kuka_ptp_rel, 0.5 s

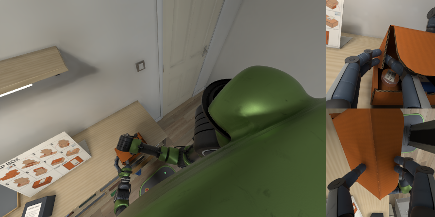R joints -39 -5 108 -21 -76 -142, 402 -1 962, -10 0 -100, -100 -1 10, 61, tips 0 -41 146, 12 37 147, -12 37 147. L joints -14 -24 75 136 -47 -50, 417 104 905, 99 -8 -10, -7 -99 8, 2, tips 0 11 145, 12 -7 146, -12 -9 146. Torso joints 783. Base. Camera 87 -45 1778, 44 -36 -82, -64 -77 0

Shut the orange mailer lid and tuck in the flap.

R: PTP_REL {A1 0.25, A2 0.43, A3 -0.80, A4 -0.72, A5 1.11, A6 -0.02}
R: GRIP(47.9)
R: SET_thumb({thumb_x 0.0, thumb_y 13.6, thumb_z -0.9})
R: SET_index({index_x 0.0, index_y -3.3, index_z -1.0})
R: SET_middle({middle_x 0.0, middle_y -1.8, middle_z -1.1})
L: PTP_REL {A1 -1.41, A2 -13.98, A3 18.00, A4 -11.97, A5 10.44, A6 20.97}
L: GRIP(20.6)
L: SET_thumb({thumb_x 0.0, thumb_y 8.6, thumb_z 0.4})
L: SET_index({index_x 0.0, index_y -10.6, index_z 1.2})
L: SET_middle({middle_x 0.0, middle_y -8.9, middle_z 0.2})
